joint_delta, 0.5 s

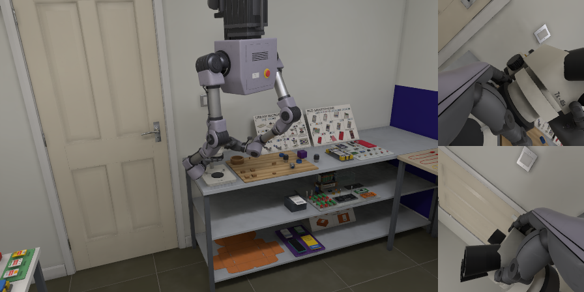R joints -34 -3 87 142 -55 -67, 245 -21 1018, 40 91 11, 89 -42 18, 73, tips 15 4 124, 25 94 125, 5 90 125, -12 43 56, -28 41 51. L joints -13 2 69 107 -70 -37, 259 15 929, -20 -98 0, -98 20 -1, 96, tips 15 13 123, 26 -105 124, 5 -106 125, -16 -104 122, -39 -99 105. Torso joints 762. Base. Camera -1098 1268 1639, 68 -65 -33, -70 -71 -5

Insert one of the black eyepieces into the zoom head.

R501500497504497494485t503546490i499473499m499477496r500500500l500500500 L513542483538483502499t500499500i500499500m500500500r499498500l499496498 B500500500
